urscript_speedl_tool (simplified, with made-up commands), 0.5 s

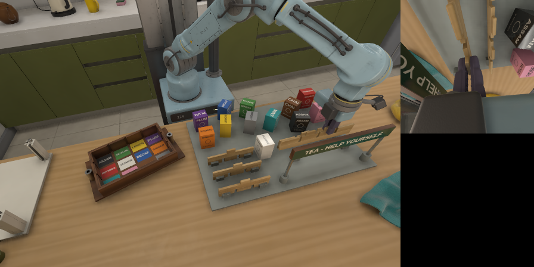R 344 440 414, 1 100 0, -25 0 97, 5. Base. Camera 555, -4 72 69, 100 6 0

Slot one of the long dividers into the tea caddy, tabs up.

speedl(in_tool([0.222, 0.052, -0.036, -0.01, 0.01, -0.13]), a=5)
rq_move(247)
set_base([0.000, 0.000, 0.000])
